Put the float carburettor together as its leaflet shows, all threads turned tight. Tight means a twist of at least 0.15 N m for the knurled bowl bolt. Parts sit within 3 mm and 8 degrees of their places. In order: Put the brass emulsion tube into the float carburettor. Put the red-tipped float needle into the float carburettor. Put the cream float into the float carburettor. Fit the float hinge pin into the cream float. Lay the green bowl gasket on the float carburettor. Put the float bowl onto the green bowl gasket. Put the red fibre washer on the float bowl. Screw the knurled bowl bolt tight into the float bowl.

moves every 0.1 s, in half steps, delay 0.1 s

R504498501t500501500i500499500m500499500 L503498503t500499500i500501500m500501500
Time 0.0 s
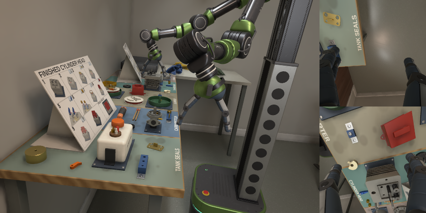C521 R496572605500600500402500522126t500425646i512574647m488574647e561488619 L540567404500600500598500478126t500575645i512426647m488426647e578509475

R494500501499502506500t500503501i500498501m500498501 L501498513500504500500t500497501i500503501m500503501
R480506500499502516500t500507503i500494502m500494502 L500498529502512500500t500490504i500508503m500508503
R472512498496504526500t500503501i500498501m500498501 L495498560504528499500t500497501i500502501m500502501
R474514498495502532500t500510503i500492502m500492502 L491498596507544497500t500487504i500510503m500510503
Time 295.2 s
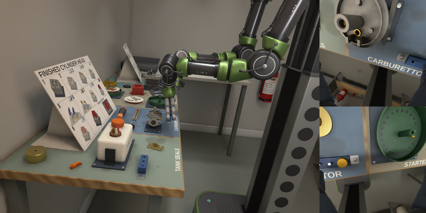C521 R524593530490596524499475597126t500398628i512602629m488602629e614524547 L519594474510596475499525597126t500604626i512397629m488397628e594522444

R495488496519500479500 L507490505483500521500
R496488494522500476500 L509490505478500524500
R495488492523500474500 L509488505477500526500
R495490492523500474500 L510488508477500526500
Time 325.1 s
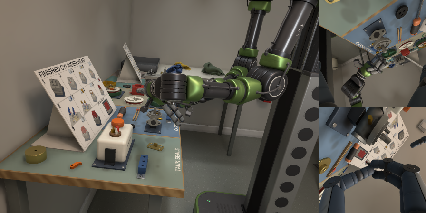C521 R508581485403511478507425434000t500494629i512505631m488505630e620538546 L506572446511570570421464549126t500603627i512397629m488397628e594536430

R493480467498472516500 L508510546508506512500
R490482464498474510500 L508510546508506512500
R489486462500476504500 L508510546508506512500
R489488462499480502500 L508510546508506512500
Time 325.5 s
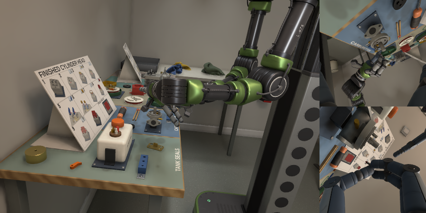C521 R507578480407500464524426437000t500494629i512505631m488505630e621538547 L507574453510568573425457550126t500603627i512397629m488397628e596536431

R489494466500484500500 L508510546507506511500
R491496469500488500500 L508510546507508511500
R493498474500490500500 L508508541507506509500
R495500479 L507506537507506509500
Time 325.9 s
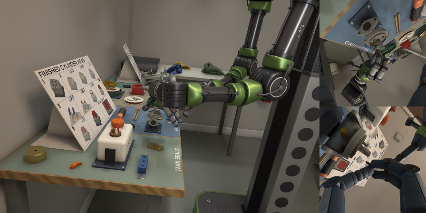C521 R505577474410500455530426439000t500494629i512505631m488505630e620538546 L508575460508566575430450551126t500603627i512397629m488397628e598537433

R497502484 L506506530506504507500
R498502489 L505504521504502506500
L503502514
L503500508
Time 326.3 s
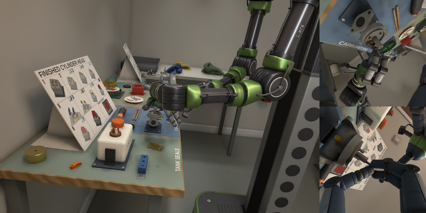C521 R504577471412500453532426440000t500494629i512505631m488505630e618538544 L508577465508563577433446551126t500603627i512397629m488397628e598537434

hold
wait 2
R503498503500502500500
R505496504501508498500
R506496507503514497500
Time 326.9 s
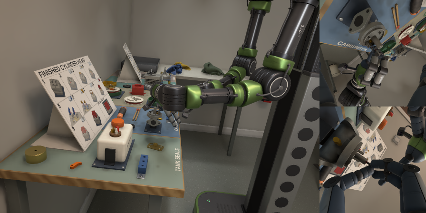C521 R504577470412500453532426440000t500494629i512505631m488505630e618538544 L508577465507563577434445551126t500603627i512397629m488397628e599537434

R507494509504522495500
R508494512505530493500
R510494514505536493500
R509494516505540491500
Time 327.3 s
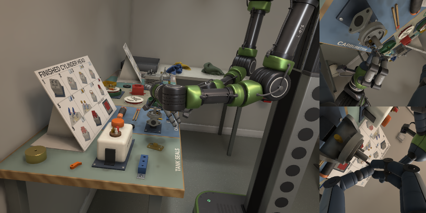C521 R505577472408503462524427436000t500494629i512505631m488505630e617538543 L508577465507563577434445551126t500603627i512397629m488397628e599537434

R511494517505540491500
R512496519507538488500
R514500525508534486500
R518506532505528481500
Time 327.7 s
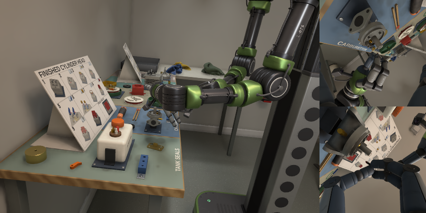C521 R506576475402508482507428431000t500494629i512505631m488505630e614538538 L508577465507563577434445551126t500603627i512397629m488397628e599537434

R520510542505520474500
R524516550503514469500
R526522557503508465500
R527528557503504463500
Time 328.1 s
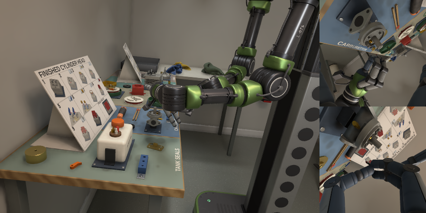C521 R508578480402520495489431429000t500494629i512505631m488505630e614537537 L508577465507563577434445551126t500603627i512397629m488397628e599537434

R526532555501500464500
R524534550502500467500
R523538547501500470500
R519540541501500475500
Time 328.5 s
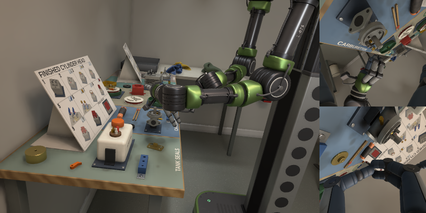C521 R512583489408539496476435428000t500494629i512505631m488505630e616538542 L508577465507563577434445551126t500603627i512397629m488397628e599537434

R518544537500500477500
R516544532501500481500
R514542525502500484500
R510538519500500489500
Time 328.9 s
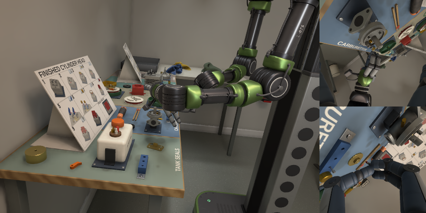C521 R515590495414550496467439428000t500494629i512505631m488505630e618538544 L508577465507563577434445551126t500603627i512397629m488397628e599537434

R507534511
R504530506500500496500
R503526503
R501518503
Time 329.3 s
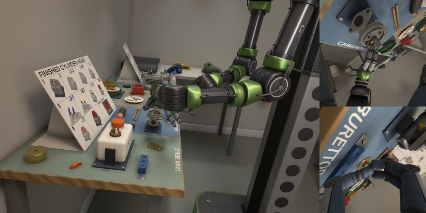C521 R516596497416555497464441428000t500494629i512505631m488505630e618538544 L508577465507563577434445551126t500603627i512397629m488397628e599537434

R502514501
hold
hold
hold
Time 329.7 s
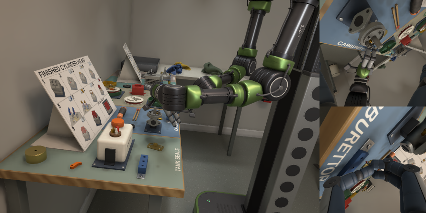C521 R516599497417555497464441428000t500494629i512505631m488505630e617538544 L508577465507563577434445551126t500603627i512397629m488397628e599537434

hold
R502500501
R504502501
R506504502
R507506503500502500500
R508508501
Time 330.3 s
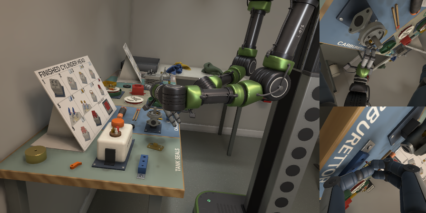C521 R516599497417555497464441428000t500494629i512505631m488505630e617538544 L508577465507563577434445551126t500603627i512397629m488397628e599537434

R508508501
R508506501
R508504501
R508500501
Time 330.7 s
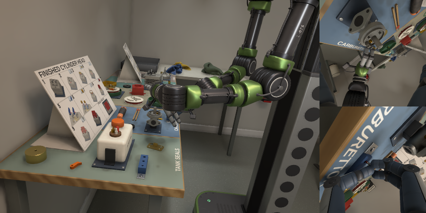C521 R517601497417555497463441428000t500494629i512505631m488505630e618538544 L508577465507563577434445551126t500603627i512397629m488397628e599537434

R508498501
hold
R506496502
R506496502
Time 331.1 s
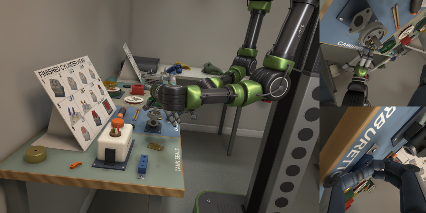C521 R518601497417555497463441428000t500494629i512505631m488505630e618538544 L508577465507563577434445551126t500603627i512397629m488397628e599537434

hold
R506498500
hold
hold
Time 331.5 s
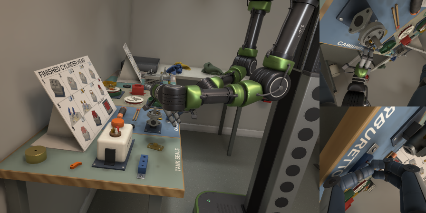C521 R519600497417555497463441428000t500494629i512505631m488505630e618538545 L508577465507563577434445551126t500603627i512397629m488397628e599537434

hold
hold
R504498501
hold
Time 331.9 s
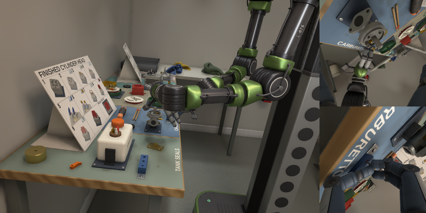C521 R519600497417555497463441428000t500494629i512505631m488505630e619538545 L508577465507563577434445551126t500603627i512397629m488397628e599537434

R506498502
R506498502
R507498503
hold
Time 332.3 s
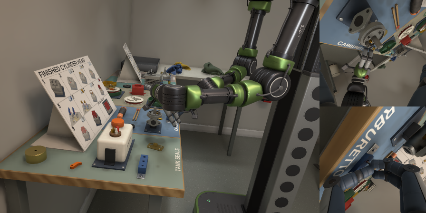C521 R519600497417555497463441428000t500494629i512505631m488505630e619538545 L508577465507563577434445551126t500603627i512397629m488397628e599537434

hold
R506498500
hold
R504496501
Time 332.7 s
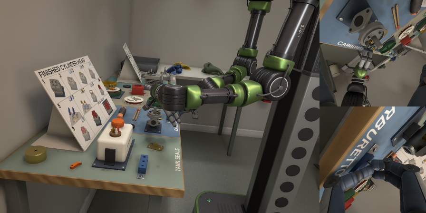C521 R520600497417555497463441428000t500494629i512505631m488505630e619538545 L508577465507563577434445551126t500603627i512397629m488397628e599537434

R502494501
R502492501
R502492501
hold
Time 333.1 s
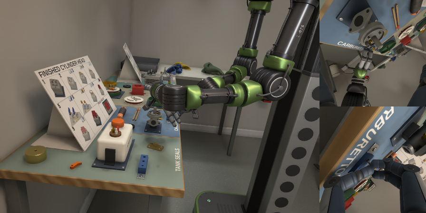C521 R520600497417555497463441428000t500494629i512505631m488505630e619538545 L508577465507563577434445551126t500603627i512397629m488397628e599537434

Rt500501499
hold
hold
R502494501
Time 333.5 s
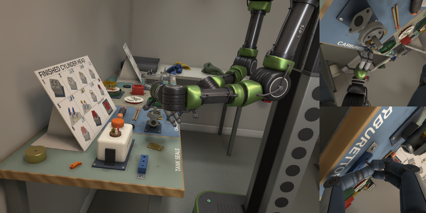C521 R520599497417555497463441428000t500494629i512505631m488505630e619538546 L508577465507563577434445551126t500603627i512397629m488397628e599537434

R502488501
R502478501
R502468501
R500462500499500502500
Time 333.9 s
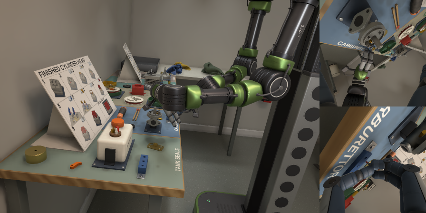C521 R520598497417555497463441428000t500494629i512505631m488505630e620538546 L508577465507563577434445551126t500603627i512397629m488397628e599537434

R500458500
R499460497499496508500
R498462493498492512500
R496468488497486518500
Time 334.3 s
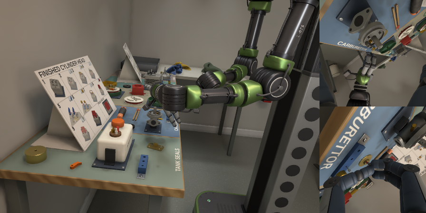C521 R520592497416554497464440428000t500494629i512505631m488505630e620538547 L508577465507563577434445551126t500603627i512397629m488397628e599537434

R493470485495484524500
R492472482494480528500
R490474481493480529500
R490474481493478529500
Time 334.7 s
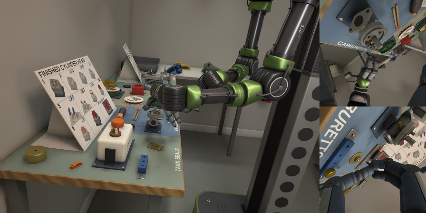C521 R519587494411545489476436427000t500494629i512505631m488505630e623538549 L508577465507563577434445551126t500603627i512397629m488397628e599537434

R490474481493478529500
R491474479493478529500
R493474480493480529500
R491474479493480529500
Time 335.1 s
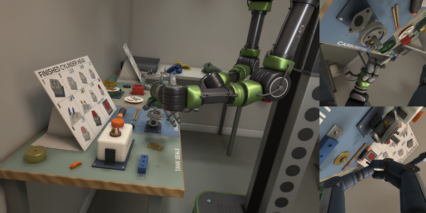C521 R517583491408532479492432428000t500494629i512505631m488505630e626538552 L508577465507563577434445551126t500603627i512397629m488397628e599537434

R490474481493478529500
R488474481493478529500
R490476481494480528500
R490480477494482528500
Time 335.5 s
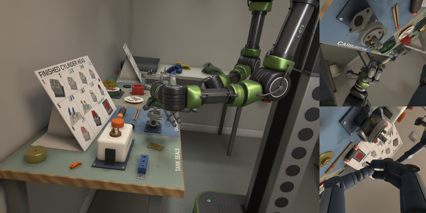C521 R515579488407515467513429431000t500494629i512505631m488505630e628538554 L508577465507563577434445551126t500603627i512397629m488397628e599537434

R487484472496484526500
R483490466499488525500
R481492461500490523500
R481496459500492522500
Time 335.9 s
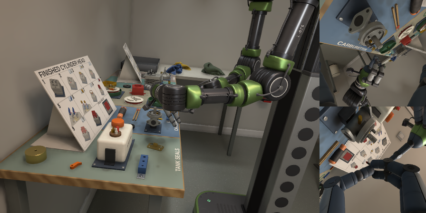C521 R512576483409501458529431434000t500494629i512505631m488505630e627538553 L508577466507563577434445551126t500603627i512397629m488397628e599537434

R480498456501494520500
R480500458503496520500
R480500458503496520500
R482502463502496518500
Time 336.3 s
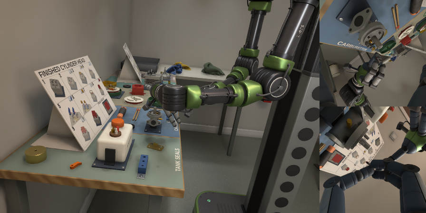C521 R509575477411491455539435435000t500494629i512505631m488505630e622538548 L508577465507563577434445551126t500603627i512397629m488397628e599537434

R484506468501496513500
R488508476
R491510484
R495508490
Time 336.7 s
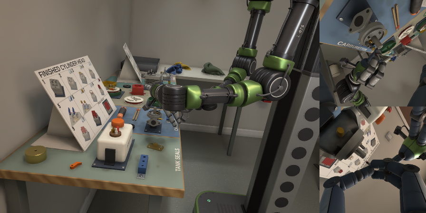C521 R506576471413484453546439435000t500494629i512505631m488505630e617538543 L508577465507563577434445551126t500603627i512397629m488397628e599537434

R496506494
hold
R500502500
hold
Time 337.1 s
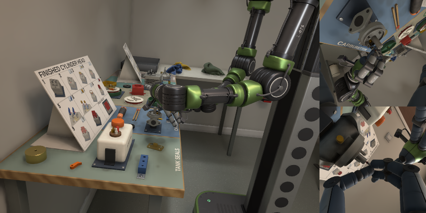C521 R505577470413484453546439435000t500494629i512505631m488505630e615538541 L508577465507563577434445551126t500603627i512397629m488397628e599537434

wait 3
R502500501
R501502503499496502500
R501504503501494503500
R501506503501492503500
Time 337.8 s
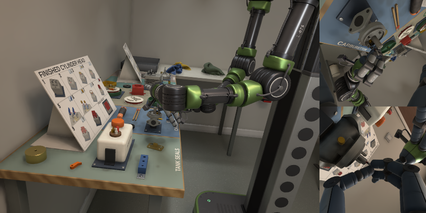C521 R505577470413484453546439435000t500494629i512505631m488505630e615538541 L508577465507563577434445551126t500603627i512397629m488397628e599537434

R503506503501492503500
R503506503501492503500
R503506503501492503500
R501506503502492501500
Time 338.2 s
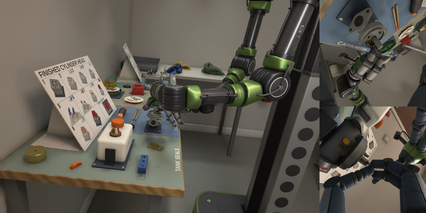C521 R505579470416483449550441437000t500494629i512505631m488505630e615538541 L508577465507563577434445551126t500603627i512397629m488397628e599537434

R501506503502492501500
hold
R502502501499494502500
hold
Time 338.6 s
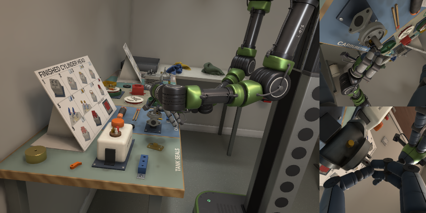C521 R505580470418483445553441439000t500494629i512505631m488505630e615538542 L508577465507563577434445551126t500603627i512397629m488397628e599537434

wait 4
R502500501
hold
R502502501
R502502501
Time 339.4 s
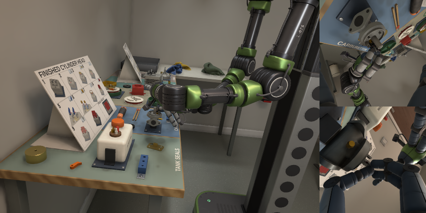C521 R505580470419482444554441440000t500494629i512505631m488505630e615538542 L508577465507563577434445551126t500603627i512397629m488397628e599537434

hold
hold
R502500501
hold
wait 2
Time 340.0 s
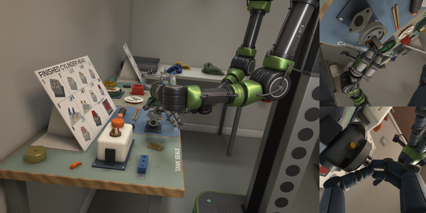C521 R505580470419482444554441440000t500494629i512505631m488505630e615538542 L508577465507563577434445551126t500603627i512397629m488397628e599537434

R501500503
R501502503
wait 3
Rt500500501
Rt500499501i500501500m500501500
Rt500497501i500503500m500503500
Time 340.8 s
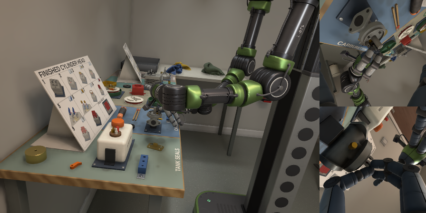C521 R505581470419483444554441440000t500494629i512505631m488505630e615538542 L508577466507563577434445551126t500603627i512397629m488397628e599537434

R502500501500500500500t500495500i500504499m500505500
Rt500495501i500504500
Rt500495501
hold
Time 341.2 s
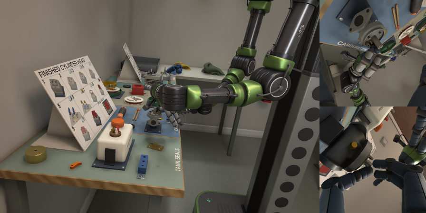C521 R505581470419483444554442439001t500491629i512509631m488509630e615538542 L508577466507563577434445551126t500603627i512397629m488397628e599537434

Rt500496501
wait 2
Rt500497502
R503498499
R503496499t500498502
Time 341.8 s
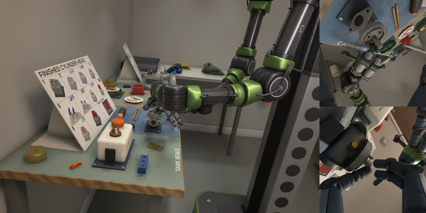C521 R505581470419483444554442439004t500489629i512510631m488510631e615538542 L508577466507563577434445551126t500603627i512397629m488397628e599537434

R506486502t500496501i500502500m500502500
R511474506
R521456512t500495500i500504500m500504500
R533440521t500499500
